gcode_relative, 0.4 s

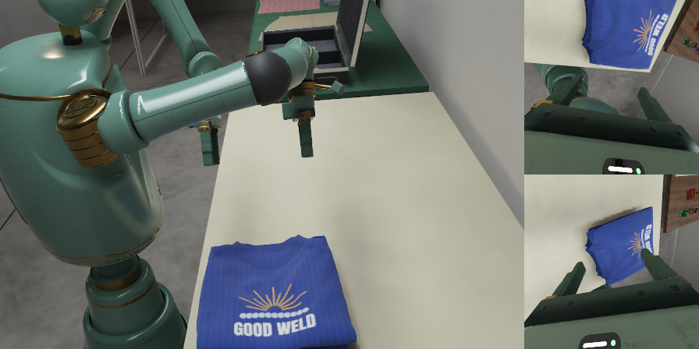R 474 -173 291, -14 -46 -88, -28 -83 48, 100. L 272 -105 292, -15 -45 -88, -29 -83 47, 100. Base. Camera 80 -1162 864, 24 83 -50, 94 -33 -9

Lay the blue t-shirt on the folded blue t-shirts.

M2
